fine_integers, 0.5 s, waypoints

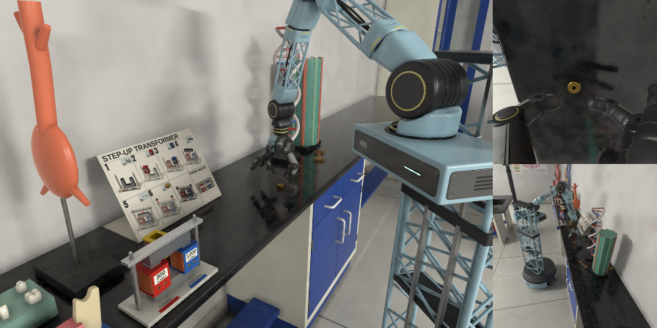R 256 -559 62, 0 0 -100, 65 -76 0, 41, tips 0 -33 158, 30 125 157, 0 31 160, -30 122 159. Base. Camera 631 738 594, -17 -93 -34, -98 18 -2
25563,-55869,6190,29488,10810,20,4118,0,-3343,15818,3034,12458,15674,0,3106,15998,-3034,12201,15941,0,0,0

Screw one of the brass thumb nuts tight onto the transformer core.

25682,-55697,117,29484,10807,8,4246,0,-3306,15804,3034,12467,15663,0,3146,16023,-3034,12593,15550,2,-1,0
